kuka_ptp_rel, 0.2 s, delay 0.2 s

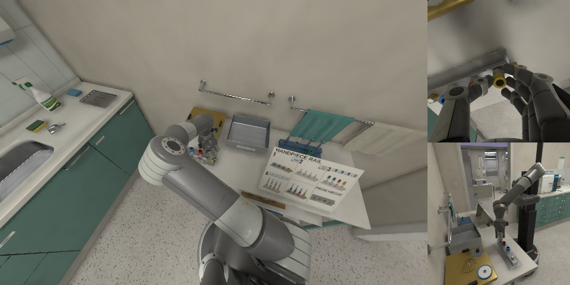R joints -84 64 -56 100 41 66 97, 454 367 90, -2 -9 -100, -36 -93 9, 22, tips 0 -22 176, 30 16 177, 0 23 178, -30 17 177. Torso joints 844. Base. Camera 8 180 902, 54 19 -82, 33 -95 0

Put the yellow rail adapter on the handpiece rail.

PTP_REL {A1 0.11, A2 -2.98, A3 1.62, A4 1.23, A5 -2.46, A6 -3.25, A7 -9.06}
GRIP(24.1)
SET_thumb({thumb_x 0.0, thumb_y -4.0, thumb_z 0.0})
SET_index({index_x 0.0, index_y 2.1, index_z 0.0})
SET_middle({middle_x 0.0, middle_y 8.0, middle_z 1.2})
SET_ring({ring_x 0.0, ring_y 1.2, ring_z -0.1})
